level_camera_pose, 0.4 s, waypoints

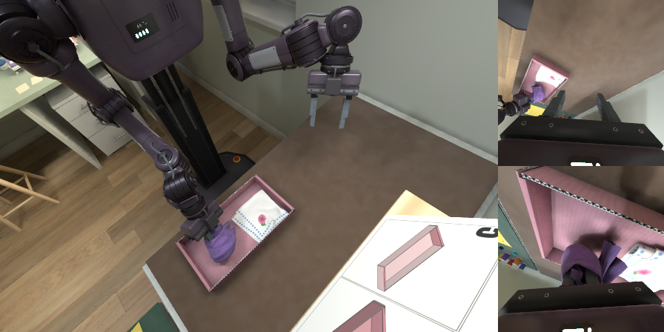R -180 664 160, 30 81 -50, 46 34 82, 13. L 134 463 404, -9 88 -46, 97 -2 -24, 60. Base. Camera 736, -12 84 53, 99 14 0
R455666290530581450546534582013 L534616351491588454597498476060 B500500500

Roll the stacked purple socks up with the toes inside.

R455666286515591460546529584016
